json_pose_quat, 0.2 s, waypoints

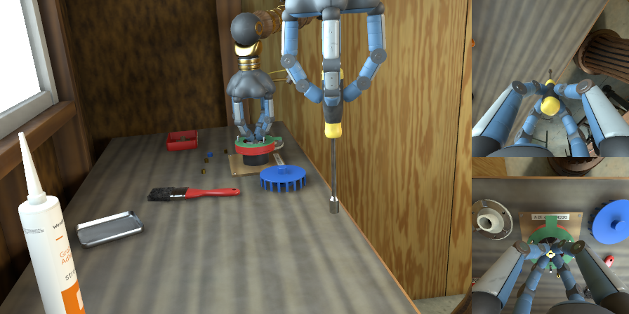R 625 -316 1034, 0 1 -100, 78 63 1, 11, tips 0 -15 178, 16 0 178, 0 16 178, -15 0 178. L 617 249 1249, 0 0 -100, -38 -92 0, 26, tips 0 23 177, 22 0 178, 1 -23 178, -21 0 178. Base. Camera 863 868 1383, -14 -94 -32, -98 18 -9
{"right": {"position": [0.625, -0.316, 1.034], "rotation": [0.000, 0.430, 0.903, 0.003], "gripper": 0.011, "thumb": [0.000, -0.015, 0.178], "index": [0.016, 0.000, 0.178], "middle": [0.000, 0.016, 0.178], "ring": [-0.015, 0.000, 0.178]}, "left": {"position": [0.617, 0.249, 1.249], "rotation": [0.001, 0.981, -0.196, 0.002], "gripper": 0.026, "thumb": [0.000, 0.023, 0.177], "index": [0.022, 0.000, 0.178], "middle": [0.001, -0.023, 0.178], "ring": [-0.021, 0.000, 0.178]}, "base": [0.000, 0.000, 0.000]}

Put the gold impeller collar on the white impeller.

{"right": {"position": [0.624, -0.315, 1.034], "rotation": [0.003, 0.430, 0.903, 0.004], "gripper": 0.010, "thumb": [0.000, -0.016, 0.178], "index": [0.017, 0.001, 0.178], "middle": [-0.001, 0.017, 0.178], "ring": [-0.016, 0.000, 0.178]}, "left": {"position": [0.617, 0.249, 1.250], "rotation": [0.001, 0.981, -0.195, -0.001], "gripper": 0.012, "thumb": [0.002, 0.007, 0.168], "index": [0.004, -0.003, 0.169], "middle": [0.002, 0.001, 0.164], "ring": [-0.007, 0.001, 0.170]}}
